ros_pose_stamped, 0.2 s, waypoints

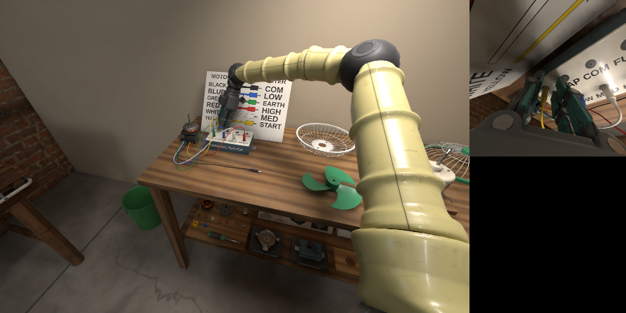R 916 -281 78, 2 32 -95, -100 5 0, 25. Head -21 37. Camera 131 -33 510, 74 -29 -61, -37 -93 0
pose: {position: {x: 0.9161, y: -0.2814, z: 0.0779}, orientation: {x: -0.681, y: 0.713, z: 0.114, w: 0.119}}
gripper: {position: 0.0247}
head: {pan: -0.375, tilt: 0.651}

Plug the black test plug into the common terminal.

pose: {position: {x: 0.9169, y: -0.2801, z: 0.0774}, orientation: {x: -0.681, y: 0.713, z: 0.114, w: 0.119}}
head: {pan: -0.373, tilt: 0.651}
